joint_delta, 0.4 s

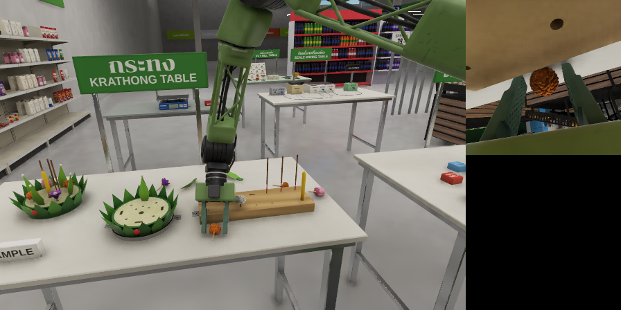R joints -2 63 101 43 48 18, 780 148 10, -36 50 -79, -81 -58 0, 49. Torso joints 816. Base. Camera 327 597 490, 60 -71 -36, -77 -63 -3

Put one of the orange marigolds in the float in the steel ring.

R500500500499501501480 B500500500
